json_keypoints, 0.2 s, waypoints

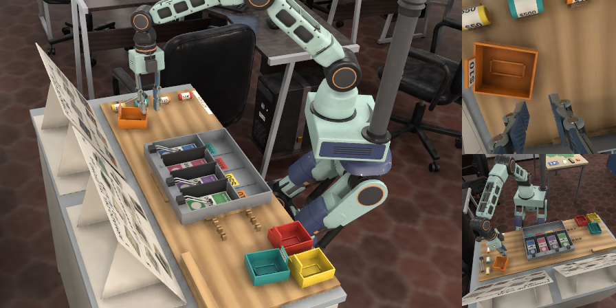R 618 -1 99, -6 13 -99, -90 -45 0, 32. Base. Camera 453 1570 1103, -6 -80 -60, -100 2 7
{"arm": {"points": [624.7, -16.4, 217.9, 640.9, 10.2, 99.1, 594.4, -12.9, 98.9]}, "base": [0.0, 0.0, 0.000]}

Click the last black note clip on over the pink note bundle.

{"arm": {"points": [625.9, -55.3, 213.3, 648.2, -31.3, 95.0, 597.0, -40.6, 94.9]}}
